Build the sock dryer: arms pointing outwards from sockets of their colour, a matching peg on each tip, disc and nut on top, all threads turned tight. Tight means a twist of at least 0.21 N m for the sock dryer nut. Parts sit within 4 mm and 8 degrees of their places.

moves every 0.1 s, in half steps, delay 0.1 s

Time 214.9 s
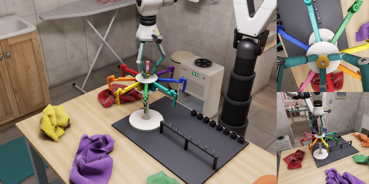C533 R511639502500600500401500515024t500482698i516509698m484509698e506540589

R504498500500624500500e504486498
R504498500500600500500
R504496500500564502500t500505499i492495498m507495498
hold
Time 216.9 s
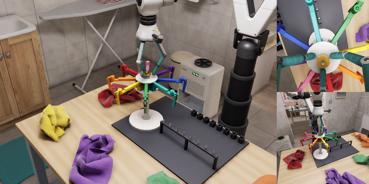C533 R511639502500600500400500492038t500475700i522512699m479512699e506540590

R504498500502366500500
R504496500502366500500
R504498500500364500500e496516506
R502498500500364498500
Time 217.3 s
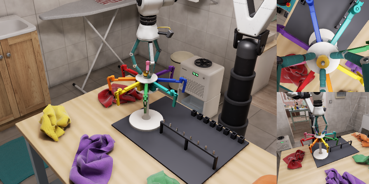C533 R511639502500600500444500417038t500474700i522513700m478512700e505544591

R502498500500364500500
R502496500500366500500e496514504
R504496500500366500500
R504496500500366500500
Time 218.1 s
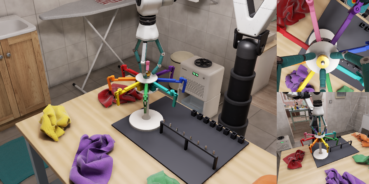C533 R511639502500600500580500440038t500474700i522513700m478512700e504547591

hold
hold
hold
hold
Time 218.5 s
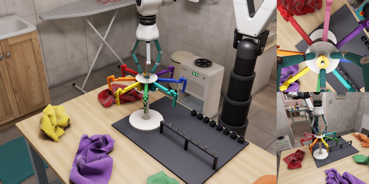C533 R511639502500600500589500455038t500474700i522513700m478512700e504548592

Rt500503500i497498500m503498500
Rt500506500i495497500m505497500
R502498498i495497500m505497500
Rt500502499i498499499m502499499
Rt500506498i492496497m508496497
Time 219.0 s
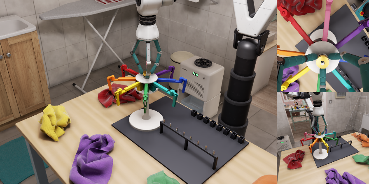C533 R511639502500600500589500455028t500480700i518510700m482510700e504548592

Rt500508498i490494497m510495497
R504496500500504502500
R504496500500526502500t500507498i488494497m510494497
R504496500500556502500i488494496
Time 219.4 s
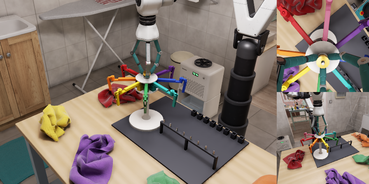C533 R511639502500600500588500453025t500482699i517509699m484509699e504548591

R504498500500592500500e502490500
R504498500500618500500i489495496m509493497
R504498500500634500500
R504498500500640500500e502490498
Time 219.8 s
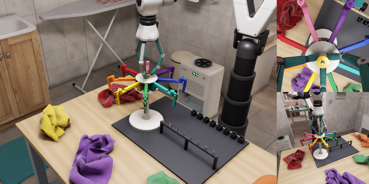C533 R511639502500600500552500414025t500481699i517509699m484509699e504547591

R502498500500642500500
R504498500500644500500t500508497i488494496m511493496e504484498
R504498500500644500500
R504498500500644500500
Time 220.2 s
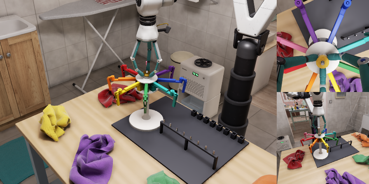C533 R511639502500600500461500408024t500482698i516509699m484509699e505544590

R504498500500642500500t500509498m512492496e504486496
R504498500500642500500i487494496
R504496500500642502500
R504498500500640502500e504488498
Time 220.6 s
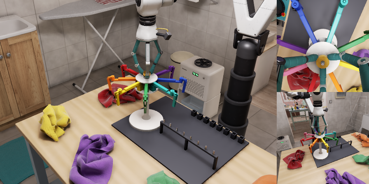C533 R511639502500600500409500458024t500482699i516509699m485509699e505542590

R504498500500622500500
R504498498500596500500t500507498i489495496m509492496
R504496498500560500500i489495497m507491497
R504496498500530500500m507490496
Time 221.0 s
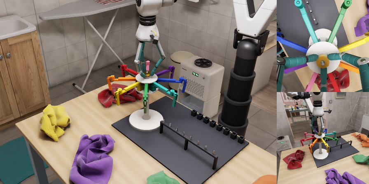C533 R511639502500600500403500524024t500482699i517509699m486511699e506540589

Rt500508498i487495496m509488496
Rt500509497i486495495m510487495
Rt500510497i485494495m511486495
Ri486495495m510486495
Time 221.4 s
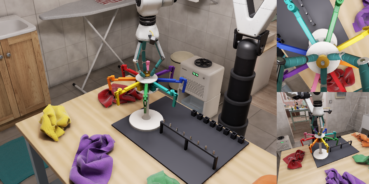C533 R511639502500600500405500531024t500482699i516509699m486511699e506540589

Rt500505499i493497498m505493498
Rt500499500i501500500m501500500
Rm499501500
Rt500498500i501501500m499501500
R504498500500484500500t500498500i502501500m498500500
R504496500500454500500t500497500i502501500m498500500e498504504
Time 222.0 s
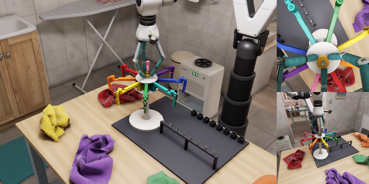C533 R511639502500600500405500531028t500480699i518510699m484513700e506540589

R504496502500430500500t500497500i503501500m496501500
R504494500500416500500i503502500
R504496500500428500500t500498500m497500500
R502496500500456500500m498499500
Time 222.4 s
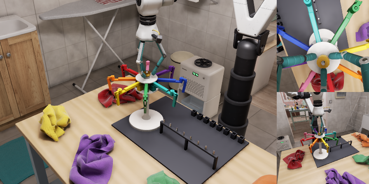C533 R511639502500600500400500498035t500477699i521511699m480514700e506540590

Rt500498501
hold
R504498500
hold
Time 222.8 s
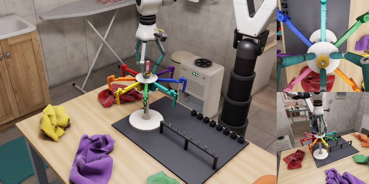C533 R511639502500600500402500479038t500474700i522512699m479513700e505541590

Rt500504500i498499500m503498500
Rt500506500i496498500m504497500
Rt500506500i496498500m504497500
Ri496498500m503498500
Rt500506498i494497498m506496498
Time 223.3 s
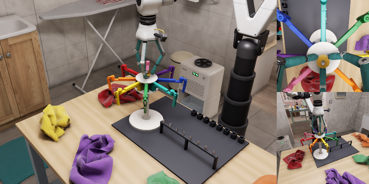C533 R511639502500600500402500479028t500480700i518510699m482510700e505541590

Rt500510497i490494497m512493496
Rt500507498i493496498m508495497
hold
Rt500505498i494497498m507496498
Rm506497498
Ri495497498
Rt500505499i494497498m507496498
R502498500500502502500t500507498i492496497m509495497
R502500500500516502500t500508498i491495497m510495497
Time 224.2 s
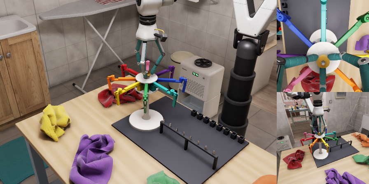C533 R511639502500600500402500480025t500482699i516509699m484509699e505542590

R504502500500532500500e502494500
R504504500500546500500
R502506500500552500500t500506498i493498498m507495497
R502506500500556500500i492499498m506493497
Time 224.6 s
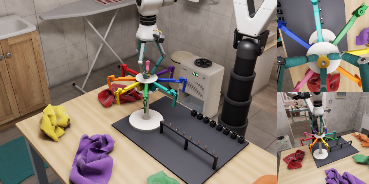C533 R511639502500600500400500498024t500482699i517507698m485511699e506540590

R502506500500556500500t500506498i490500498m507491497
R502504500500556500500t500508498i487499497m509489496
R504502502500556500500t500510497i484499496m512487495e502494498
R504502502500558500500m511485495
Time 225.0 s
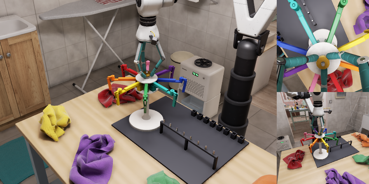C533 R511640501500600500406500534024t500483699i517505698m486513699e506540589

R504502502500558500500i483503496m509483495
R504502502500556500500i483506496m508481495
R504502502500550500500m507481496
R506502502502536500500
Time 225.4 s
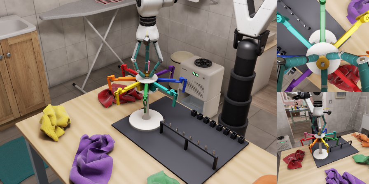C533 R511640501500600500419500559024t500483699i516506698m485513699e506539589

R506500502i488497496m508481495
Rt500512497i489493496
R504500500500504500500
Rm507481495
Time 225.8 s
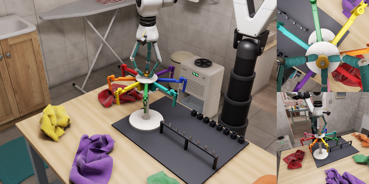C533 R511640502500600500427500568024t500481699i514511698m487512699e507538589

Ri489494496
Ri490494497m506482496
hold
Rt500512497i491494497m505483496
R506502498m505484496
Rt500511497i492494497m504484496
Rm504485496
Rt500506499i496497499m502493499
R506500498t500500501i499500500m500500501
Rt500499500i501501500m499500500
Rt500498500i501501500m499500500
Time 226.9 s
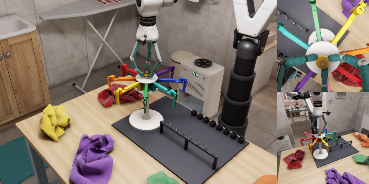C533 R511640502500600500427500568027t500480700i515512699m486513700e507538589

R504498500500488500500t500498499i502501499m498500499
R504496500500468500500t500497500i502501500m498500500
R504492500500440500500t500497500i503501500m497501500e498504506
R504490498500416500500e498504504
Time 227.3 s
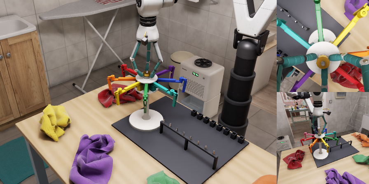C533 R511640502500600500417500556032t500476699i518513699m484514699e506539589

R504490498500408500500i502500500m496500500
R504490500500416500500t500499500i502500501m496499500
R502494502500440500500i502500501
R502496500500466500500i502500501m498499500
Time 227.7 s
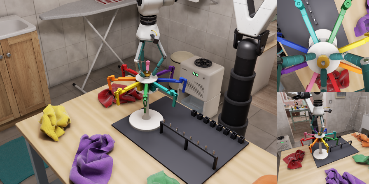C533 R511639502500600500401500514036t500475699i520513699m480513699e506539589

hold
hold
R504496500
Ri501500500
hold
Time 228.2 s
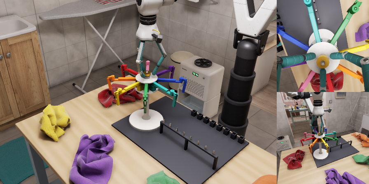C533 R511638502500600500400500504038t500475699i522513700m479513699e506540590

hold
Rt500505500i495497500m504498500
R502498502i495497500
Rt500505500m504498500
Rt500501500m501499500
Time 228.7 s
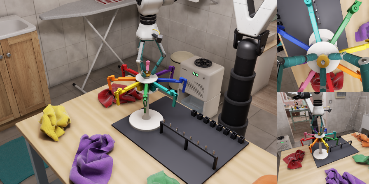C533 R511638502500600500400500505029t500479699i518511700m482511699e506540590

R504498500t500507498i492495497m507495498
Rt500512496i485491494m514492495
Rt500508497i489494496m509495497
R504498500500502500500t500508498i489493497m509495497
R504500500500518500500t500508498i488493496m509495497
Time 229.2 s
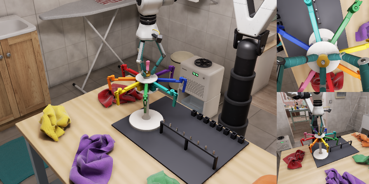C533 R511638502500600500400500505024t500482699i516510699m484509699e506540590

R504502500500536500500m510494497
R502506500500552500500i487493496e502494498
R502508500500558500500t500509497i486494495m510492496
R504506500500560500500t500510497i484495495m511490496
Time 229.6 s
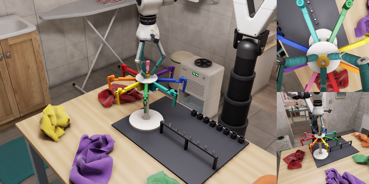C533 R511639502500600500402500521024t500482699i517508699m485511698e506540590

R504506502500562500500t500511497i484497495m512488495
R504504502500562500500i483498496m512486495
R504504502500562500500i482500496m511484495
R504504502502560500500i481502496m509484495
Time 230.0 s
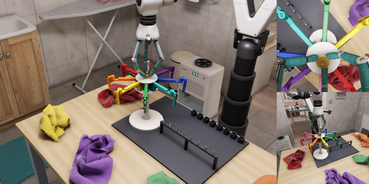C533 R511639502500600499416500554023t500483698i517504698m487513698e506538589

R504504502502556500500i481504496m508483495e502494496
R504504502500540500500t500510497i482506496m507482495
Rt500509497m506481495
R506504504500510498500i483506497
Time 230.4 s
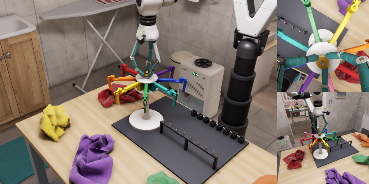C533 R511639501499600500436500577023t500483698i516504698m486514698e507537589

hold
Ri482506496m507480495
hold
hold
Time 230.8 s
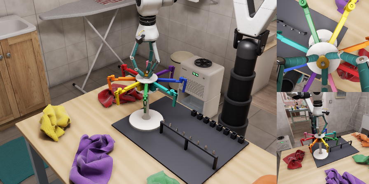C533 R511639501500600499439500579024t500483698i517503698m486514698e507537589

Rt500505499i492501499m505491498
Rt500501500i500500501m501500500
Rt500499500i501501500m499500500
R504502502502498500500t500498500i500502500m498500500
R504500502500478500500t500498500i500502499m497500500
R504496502500452500500t500497500i500502500m497501500
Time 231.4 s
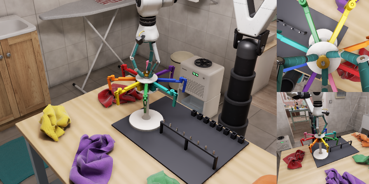C533 R511640502500600500436500577028t500480699i520504699m484514699e507538589

R504494502500420500500i501503500e496510506
R504494500500396500500
R504494498500382500500i501501499
R504494498500382500500t500499500i502502500m499499500e496514504
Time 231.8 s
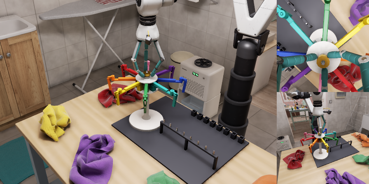C533 R511639502500600500409500542032t500478699i521507699m482515699e506539589

R502494500500396500500t500498501i501504501m497498501
R504494498500418500500t500498501i501505501
R504496500500448500500t500498501m497499501
R504498500i500502500
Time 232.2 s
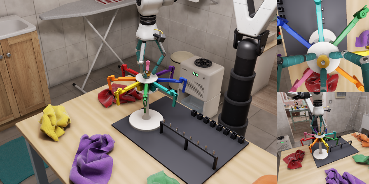C533 R511639502500600500401500485036t500476699i522511699m479513699e506541590

Rt500499500
hold
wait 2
Rt500505500i496498500m504497500
hold
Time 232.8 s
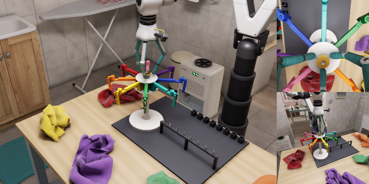C533 R511639502500600500402500478038t500475700i522512699m479513700e506541590

Rt500505500i496498500m505497500
Rt500502499i497499499m503498499
Rt500509497i489494496m511493496
Rt500514496i482490494m518489493
